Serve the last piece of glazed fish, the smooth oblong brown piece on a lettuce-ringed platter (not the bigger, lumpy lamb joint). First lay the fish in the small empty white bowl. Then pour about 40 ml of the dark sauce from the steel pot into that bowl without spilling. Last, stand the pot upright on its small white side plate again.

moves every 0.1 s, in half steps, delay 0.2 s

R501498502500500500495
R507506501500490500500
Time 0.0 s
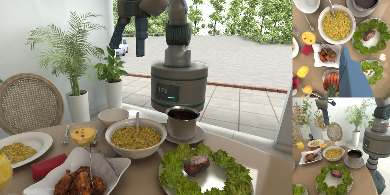C520 R495518391500600499584499446090e527414473

R518518496500476500486
R532534492500458500500
R542548487500442500490
R548558485500432500500
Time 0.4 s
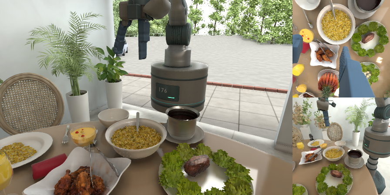C520 R499522390500600500592500461076e528415471

R549560486500428500493
R549558486500428500500
R549556486500430500500
R551558486499430498500
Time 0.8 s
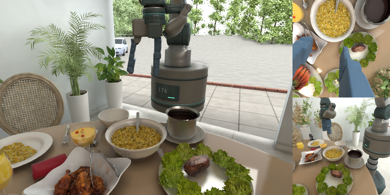C520 R507533387500600500600500505060e530418466

R548558485499428498500
R548558485499428498500
R549558486500430500500
R547560487500430500500
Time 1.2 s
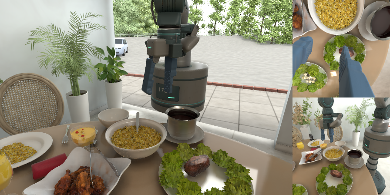C520 R518546383500600500584500554060e533422459

R542560487499430498500
R539562489499430498500
R537564490499430498500
R535568490499428498500
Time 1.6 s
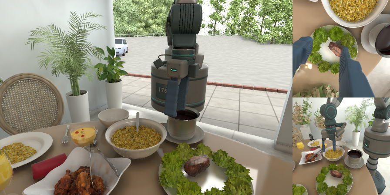C520 R528561380500600501541500591060e537431448

R532568492499428498500
R530570493499430498500
R530570493497430499500
R525562493497438499500
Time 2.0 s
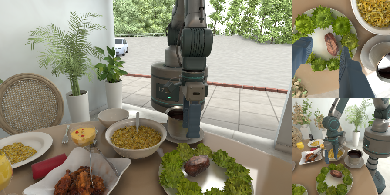C520 R535574377500600501496499600060e539437442

R520546495498452501500
R513526499500470500500
R504510500
hold
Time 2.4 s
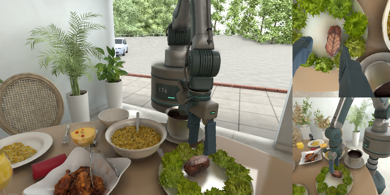C520 R540586376500600500457500590060e542446435

hold
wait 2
R499496503
R500494504
hold
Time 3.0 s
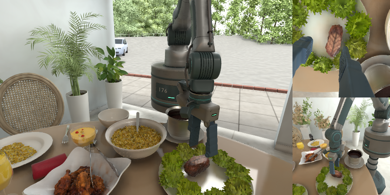C520 R540587375500600500455500589060e542447434

R500494504
hold
hold
R497514503500498500500
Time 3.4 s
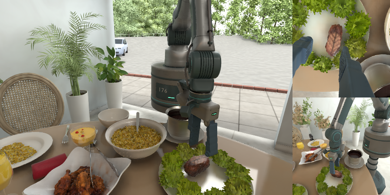C520 R540587376500600500455500589060e542447435

R496532502500496500500
R495548503
R496556502497498499500
R497560503
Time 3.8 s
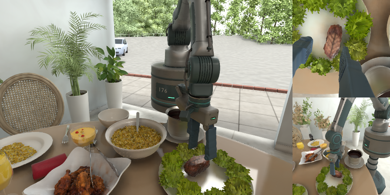C520 R540593376500600501453499588060e542451432

R500556504
R499546503500500500500
R501534502
R499518503
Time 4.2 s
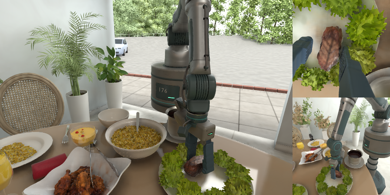C520 R539604376500600500453500588060e542458428

hold
hold
R501496502500500500475
hold
hold
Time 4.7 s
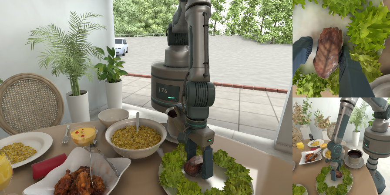C520 R539608376500600500453500588060e541462426

hold
hold
hold
R499496503
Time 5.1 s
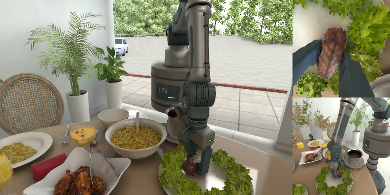C520 R540608376500600500453500588037e542462426

R499488503
R499476503
R499456503
R499438503
R498428501
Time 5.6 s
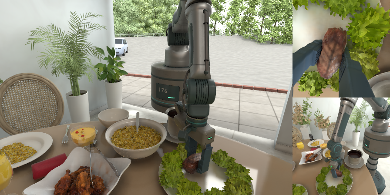C520 R539604376500600501453500588037e542459428

R499432503
R499448503
R501466502
R501482502
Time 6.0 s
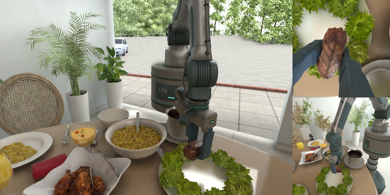C520 R539592376500600500453500588037e542451432

hold
hold
hold
R490488511498508501500
R481478520498516501500
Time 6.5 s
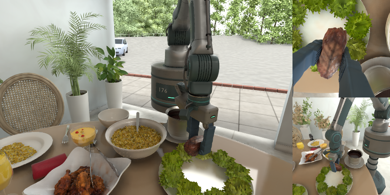C520 R539589376500600501453500588037e542448434

R469466532500526500500
R460460543500534500500
R454462548500538500500
R453466550500540500500
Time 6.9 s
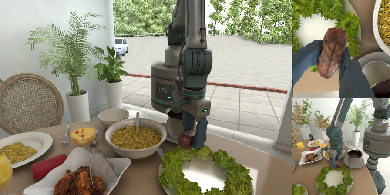C520 R534583382500600500469500595037e539442438

R453472550500540500500
R453474550500540500500
R451480551500540500500
R449486552500538500500
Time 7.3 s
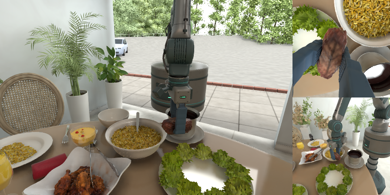C520 R525578391500600500494500600037e534436444

R448492555501538502500
R448494555501540502500
R448496555500540500500
R446496556500538500500
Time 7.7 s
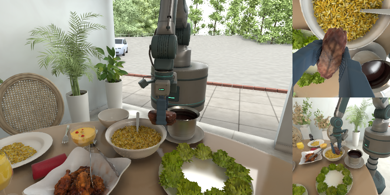C520 R513576403500600500526500596037e526430451

R447496557500538500500
R446496556501540502500
R446496556503540501500
R446498556501538502500
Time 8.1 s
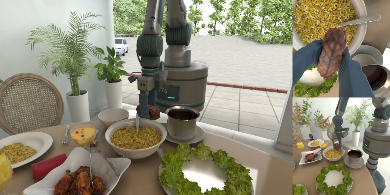C520 R502576414500600499553500585037e519428456

R446498556500538500500
R448496555500540500500
R448496555501540502500
R448498555501540502500
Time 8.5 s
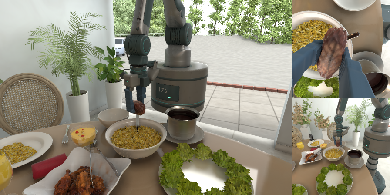C520 R492576424501600500572500569037e513427461

R450500554501538502500
R449504552501538502500
R451512551501538502500
R453518550500540500500
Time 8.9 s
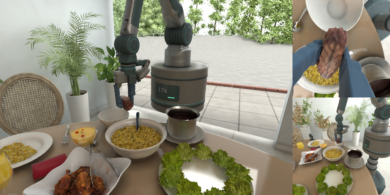C520 R481577435500600500589500546037e506426467

R456526547500540500500
R459530545501538502500
R468528535501530502500
R479520525501522502500
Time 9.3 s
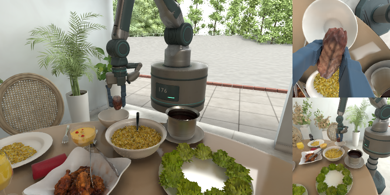C520 R470582445501600499598499518037e497428471

R491508513501512502500
R498500505
hold
hold
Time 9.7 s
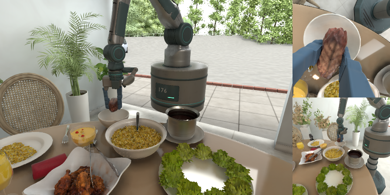C520 R466586450500600500600500504037e491432472

hold
hold
R505498497
hold
hold
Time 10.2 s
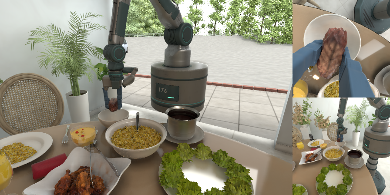C520 R466586450500600500600500505037e491432472

hold
R501508502
R500524500
R497548499
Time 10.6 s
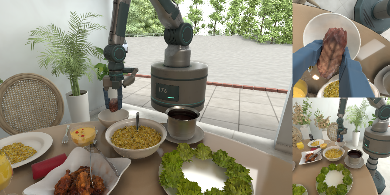C520 R466586449500600500600500505037e491432471

R495562498
R497558499
R500544500
R501532502
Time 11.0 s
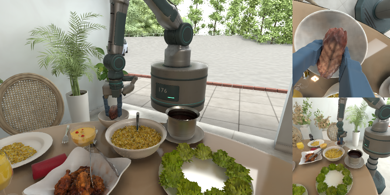C520 R465597449500600500600500505037e486440467

R501526502
R502522499
R502518499500500500511
R503510501
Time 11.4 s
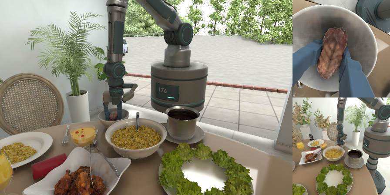C520 R465605449500600500600500505037e482447464

hold
hold
hold
hold
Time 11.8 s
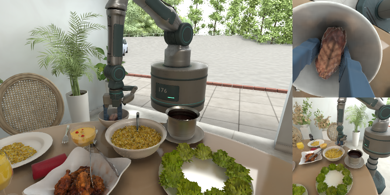C520 R465607449500600500600500505048e481449463

R504484500
R506468499
R506442499
R508424498
R515412495501502502500
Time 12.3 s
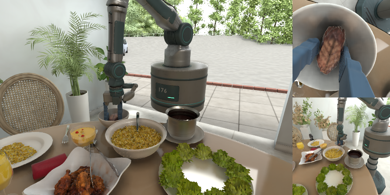C520 R466603449500600500600500505048e482447464

R525410493502504504500
R542412487503508505500
R559418480501512506500
R578438473502514508500
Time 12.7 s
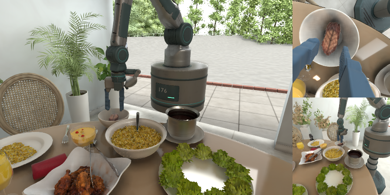C520 R471583447498600501600502501048e496429470

R590458470502516510500
R597480466505518511500
R599492466503520512500
R601500467502520510500
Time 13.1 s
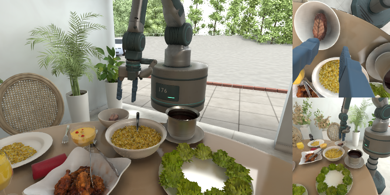C520 R486573441492600502599509492048e510421470

R601500467502520510500
R601500467502520510500
R601498467501520511500
R601498467501520511500
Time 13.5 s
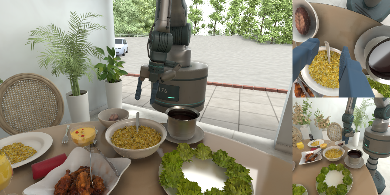C520 R507573434484598507596517479048e526421463

R601500467502520510500
R601500467502520510500
R601498467502520510500
R600500469502518508500
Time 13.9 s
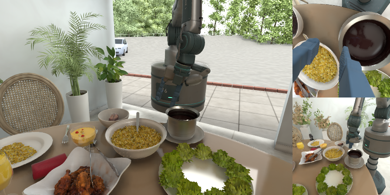C520 R528573426476596511590526466048e543423457

R598502468503518507500
R590504472503516507500
R580506474501514506500
R561506481500510504500
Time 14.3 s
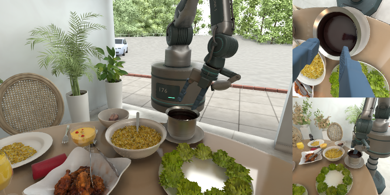C520 R552573418470594518582535455048e561429451

R541506488501508502500
R520502495
hold
hold
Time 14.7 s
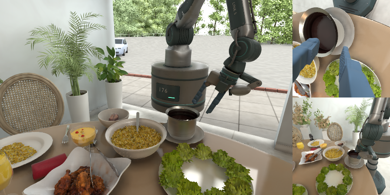C520 R561575415468593520578537450048e567433449

hold
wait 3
R497498503
hold
hold
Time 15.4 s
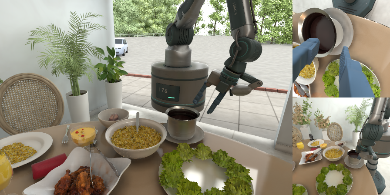C520 R561575415469593520579537450048e567433449

hold
R494510507
R490526511500500500497
R484544514
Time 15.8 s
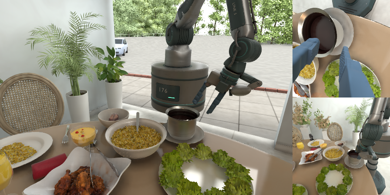C520 R561576415469593520579537450048e567433448

R483554516500500500489
R480558518
R480556518498500501496
R481546515
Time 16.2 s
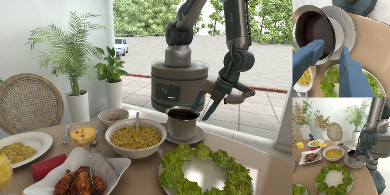C520 R557587418469593520578537450037e567440442

R484536512
R485526511499500498500
R487518510
hold
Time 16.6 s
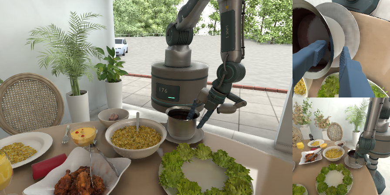C520 R554595420469593520578537450033e567445439

R497500503
R499498503500500500475
hold
hold
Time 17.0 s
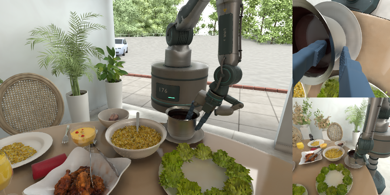C520 R553597421469593520579537450033e566446437

hold
hold
hold
hold
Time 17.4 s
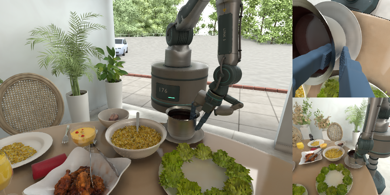C520 R553597421470593519579536450012e565446437

R499492503
R499486503
R499474503
R499466503
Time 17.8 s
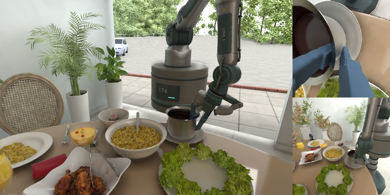C520 R553597421471594519579535450012e565446437

R499468503
R501470502
hold
R499488503
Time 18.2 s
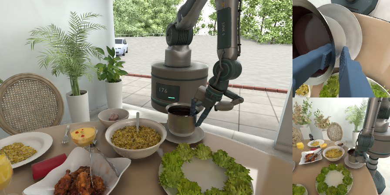C520 R553591421471594519579535450012e564441441

hold
R499492503503500505500
hold
hold
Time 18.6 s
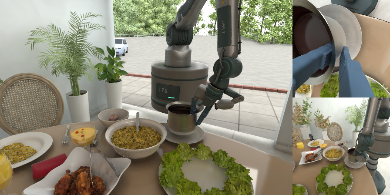C520 R553591421470594519579535450012e565441441

R497484503503500505500
R495472504
R493454503
R489438505
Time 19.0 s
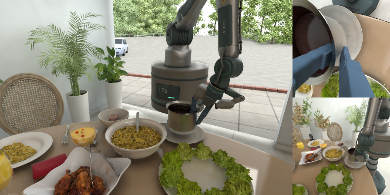C520 R553589421469593520578536450012e565440442

R481426507
R471422509503500501500
R456428514
R441438516502500499500
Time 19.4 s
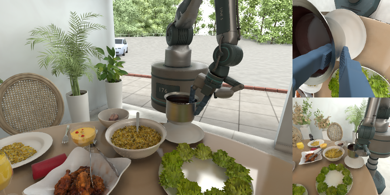C520 R549576422470593520579536450012e560430450

R429456517500502500500
R418470518500502500500
R413480520502502499500
R413484520502502499500
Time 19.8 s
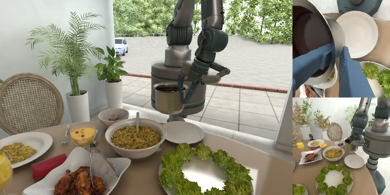C520 R535567425473595519580533449012e550422458

R413486522500502500500
R415484521500502500500
R417484521499502498500
R420486517499500494500
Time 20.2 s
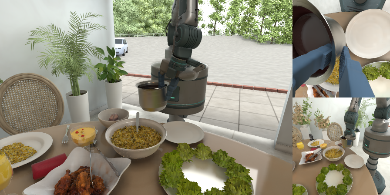C520 R517566429477596517580529448012e538419462

R432488516498500490500
R449490513497502488500
R463492510496502491500
R472492506498500492500
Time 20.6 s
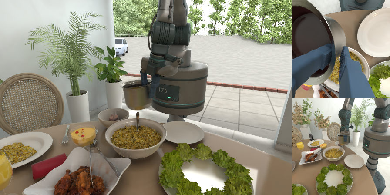C520 R502565432486598514582519446012e527418467

R478492506498500492500
R480492505498500492500
R481492507497500493500
R481492507498500490500
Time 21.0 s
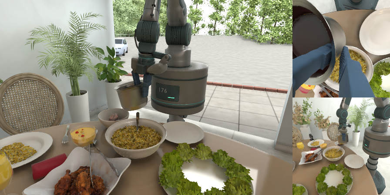C520 R497565433494599511583511446012e522418469

R484492508498500490500
R483492506498500490500
R485492505496500491500
R485492505496500491500
